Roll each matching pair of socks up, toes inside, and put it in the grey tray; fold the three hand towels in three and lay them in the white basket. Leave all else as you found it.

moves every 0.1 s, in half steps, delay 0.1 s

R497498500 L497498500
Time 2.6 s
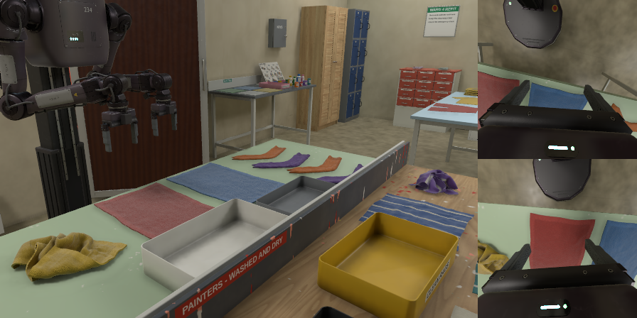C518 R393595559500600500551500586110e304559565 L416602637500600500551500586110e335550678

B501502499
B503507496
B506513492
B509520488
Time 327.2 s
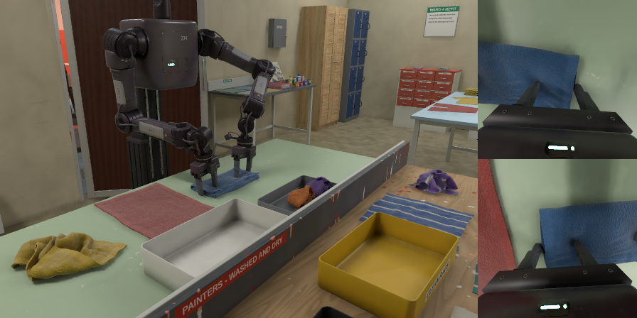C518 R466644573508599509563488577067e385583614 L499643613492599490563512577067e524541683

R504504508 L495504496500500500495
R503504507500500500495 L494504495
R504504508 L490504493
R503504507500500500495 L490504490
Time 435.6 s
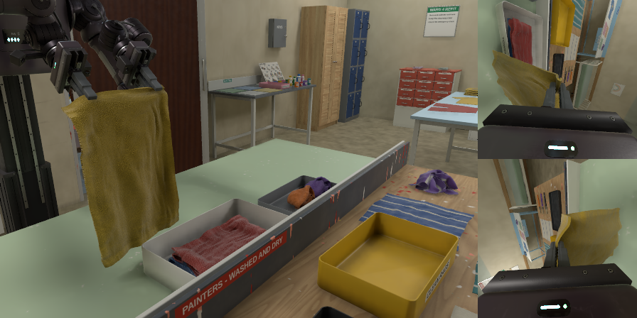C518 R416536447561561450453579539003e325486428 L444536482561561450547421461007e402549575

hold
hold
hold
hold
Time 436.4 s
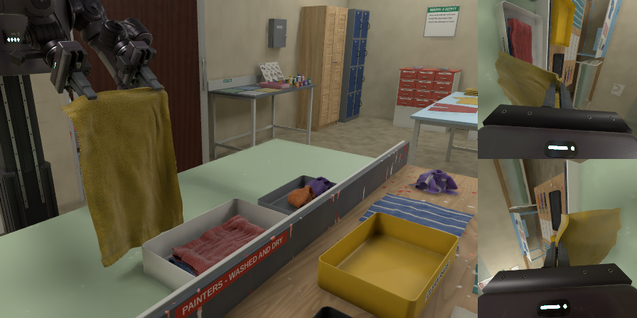C518 R416536448561561450453579539003e325486427 L444536482561561450547421461007e402549575

R492510504499500502500 L495508506
R485522507e499494502 L490520510502498501500
R479534512e500480503 L484534515
R474544516500502503500e509476504 L478546521500498503500
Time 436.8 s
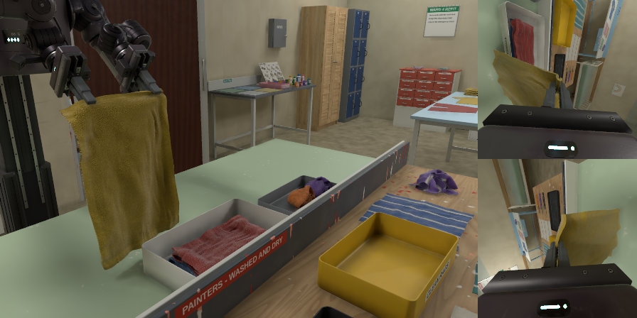C518 R414540449561561450452579539003e325486427 L443539483561562450548422461007e404549578

R470552520502502504500e513480507 L474552526502500504500
R469556522502500504500e514478508 L472556529502500504500e549454565
R466556523502500504500e519476511 L469556529502498504500e543456556
R462554522504502505500e524480515 L469554529504500505500e532462545
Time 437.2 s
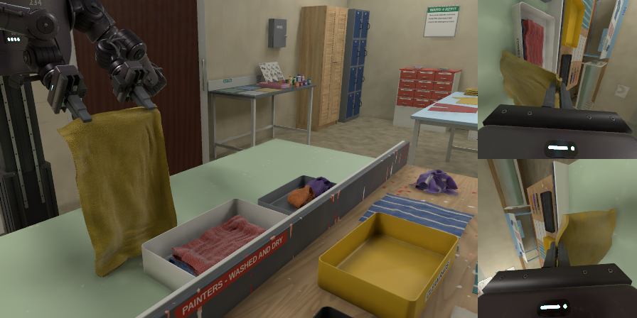C518 R409551453560564451450577540003e328481429 L437551488560564451550423460007e414541593

R461550523505502506500e521496512 L466552530505500506500e520468534
R458550527504500508500e517514507 L465552531508498506500
R456550527504500508500e523506512 L464550533508498506500
R456550527504502508500e527504517 L461548533505500506500e516472526
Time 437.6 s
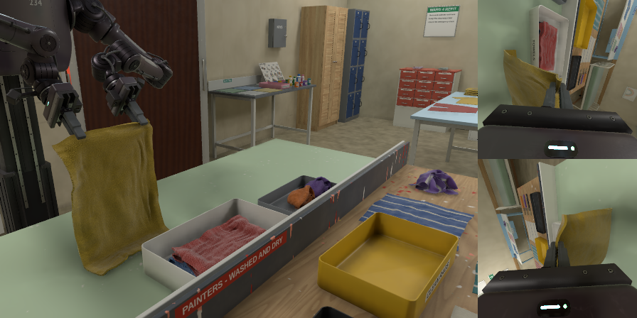C518 R401563459557568454447573543003e332480431 L429562494557568454553427457007e418535601

R456546530504502508500e524516515 L461548536505500506500e525458523
R457548533504500508500e525514516 L463548537505498506500
R455548532504500508500e528508523 L461550536507498507500
R453546530504502508500e529518521 L460548535507500507500
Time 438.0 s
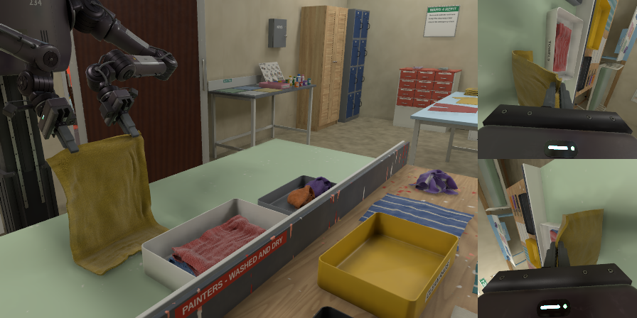C518 R393573466554572456444569545003e338482435 L421572501553573456557431455007e422528605

R452546532504502508500e522532518 L459548537505500506500
R455546532504500508500e515536513 L459548537506498505500e526464492
R453548530506500509500e512536514 L461550536507498507500e514482491
R454550529506502509500e511538513 L459550537507500507500e515486486
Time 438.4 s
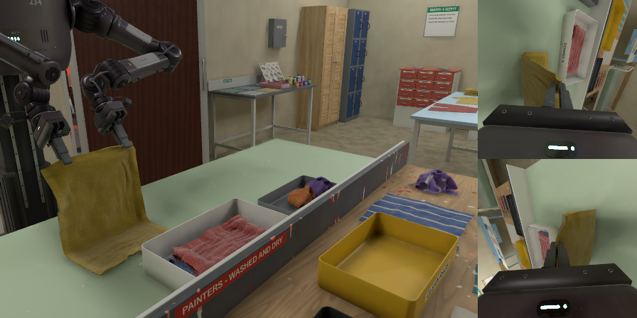C518 R384583473550577459440564548003e343488439 L412583508549577460560436452007e427520605

R456548530506502509500e508538513 L461548536507500507500
R456550530506500509500e503536510 L461552536509498509500
R455550532507500510500e501532508 L461552536509498509500
R453550530507500510500e497536508 L460552535509500509500
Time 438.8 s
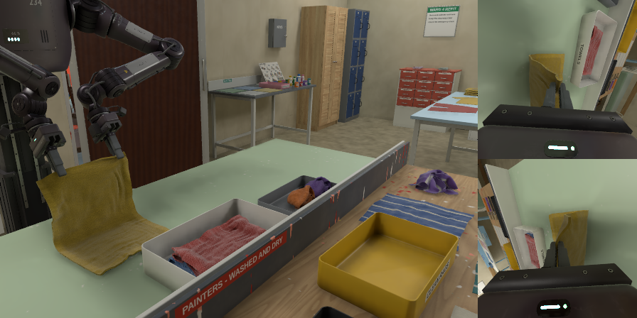C518 R375594480545582463437558551003e345496442 L404593515544582464564443449007e430517601

R454548529507500510500e486542502 L460552535509500509504
R456548530507500510500 L460552535509500509500
R454550529507500510500 L460550535509500509500
R456550530507500510500 L461550536509498509500
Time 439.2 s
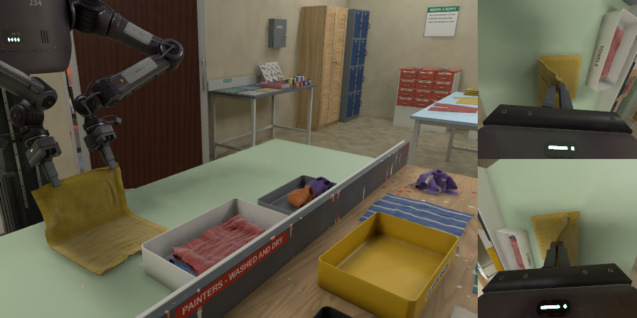C518 R367604487539587468433550555003e344505444 L395604522538587468567450445007e431518596

R456550530507502510500 L461550536509498509500
R456548530507502510500e477540501 L461550536509500509500
R460544528506500509500e466544495 L464548533509500509504
R464540523506500509500e471534496 L467542528507500507500
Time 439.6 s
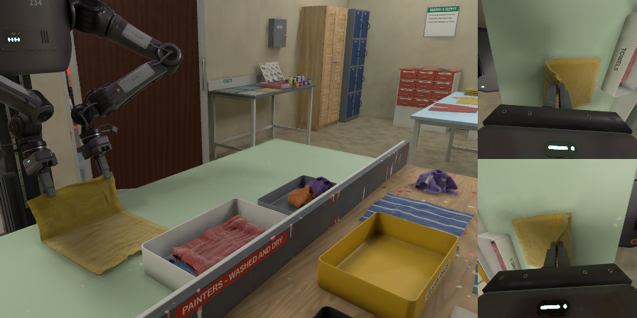C518 R358615494532591473430542558003e341514445 L387614529532591473571458443005e430521593

R473530517e485520497 L476530522504500505504
R482518512502500504500 L485518514503500502500
R489508505 L494510508
hold
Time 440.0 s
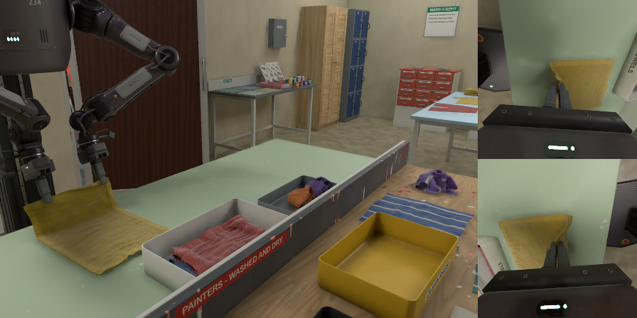C518 R354621497529592475429538559003e337520446 L382620532529593476572462442005e429523590

hold
hold
hold
hold
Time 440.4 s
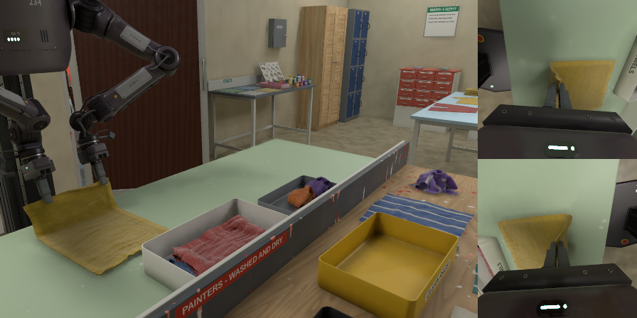C518 R354621497529593475429538559003e337520446 L382620532529593476572462442005e429524590

R501498496502500504500 L501500498504500505500
R507496490507498507500e490480480 L506498495507500507500
R517494487511498513500e481476469 L516498492509498511500e471526553
R521494485513498517500 L524496488514498515500e469532537
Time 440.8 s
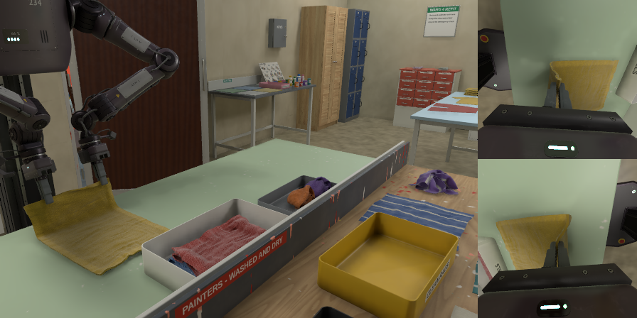C518 R355620496525594479427533559003e336518443 L383620531525594479573467441005e427526596

R526496482514498518500 L528498488517500517500e471532516
R526496482516498519500 L527500487516500519500
R526498482516500519500 L527500487516498519500
R526500482514500518500 L527500487517498517500
